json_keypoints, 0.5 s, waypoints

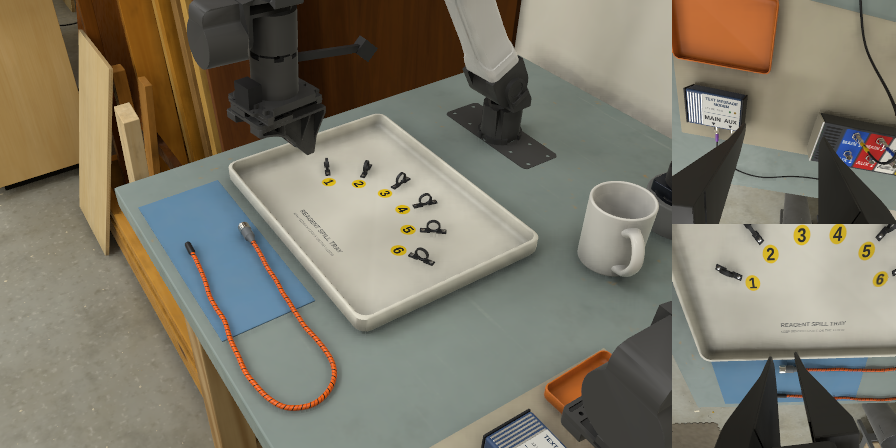R 421 -289 958, 5 1 -100, -18 98 0, 22. L 398 293 965, 0 -2 -100, 0 100 -2, 75. Camera 782 423 1472, -38 -67 -63, -86 51 -3
{"right": {"points": [414.9, -289.9, 1077.5, 424.9, -309.6, 957.7, 417.6, -268.5, 957.6]}, "left": {"points": [397.4, 295.8, 1084.9, 397.7, 340.6, 963.8, 397.9, 245.6, 966.0]}}

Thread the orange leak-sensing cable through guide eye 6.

{"right": {"points": [466.6, -280.7, 1061.0, 495.2, -290.6, 943.0, 467.4, -259.5, 941.1]}}
